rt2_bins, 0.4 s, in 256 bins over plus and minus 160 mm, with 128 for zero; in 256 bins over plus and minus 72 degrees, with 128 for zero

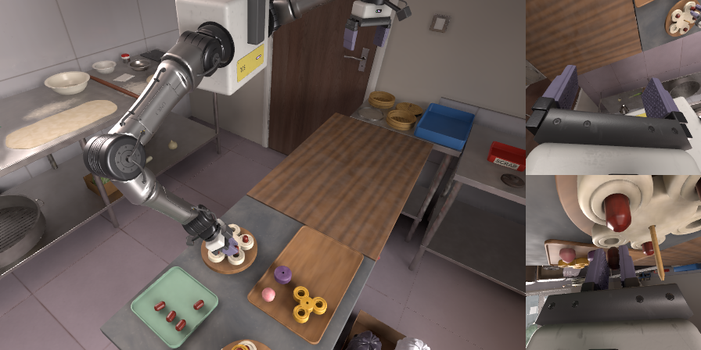R 222 -417 880, 49 28 -83, -49 87 0, 19. L 448 -8 1462, 0 -2 -100, -68 -74 2, 94. Base. Camera 563 -977 1740, -30 71 -64, 91 41 3

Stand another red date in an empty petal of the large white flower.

0 128 128 124 128 128 128 211 128 128 128 128 128 128 0 128 128 128
